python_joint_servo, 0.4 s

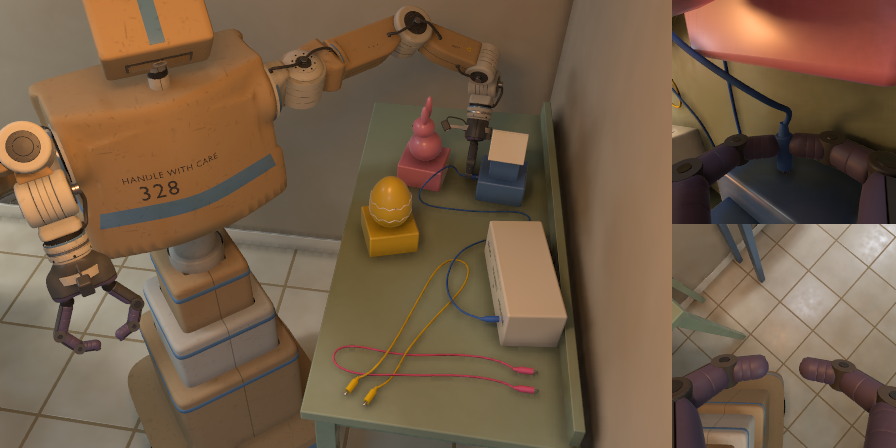R joints 137 39 -99 126 -84 13 -92, 401 -245 263, 44 1 -90, -2 -100 -2, 22, tips 0 -19 130, 0 19 130. L joints 73 103 -110 58 -52 61 9, 163 650 21, 43 -44 -79, -55 56 -62, 5, tips 0 11 128, 0 -10 128. Torso joints 440. Base. Camera 1087 -243 1056, -64 36 -68, 51 86 -2
right.servo_j([2.387, 0.685, -1.721, 2.194, -1.459, 0.228, -1.614])
right.gripper.move(0.022)
right.move_thumb(0.000, -0.019, 0.130)
right.move_index(0.000, 0.019, 0.130)
left.servo_j([1.280, 1.806, -1.916, 1.016, -0.916, 1.060, 0.160])
left.gripper.move(0.005)
left.move_thumb(0.000, 0.011, 0.128)
left.move_index(0.000, -0.010, 0.128)
torso.move(0.440)
base.move(0.000, 0.000, 0.000)

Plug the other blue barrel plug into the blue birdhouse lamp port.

right.move_thumb(0.000, -0.020, 0.130)
left.servo_j([1.249, 1.678, -1.909, 0.829, -0.880, 1.136, 0.235])
left.gripper.move(0.000)
left.move_thumb(0.000, -0.005, 0.118)
left.move_index(0.000, 0.016, 0.106)
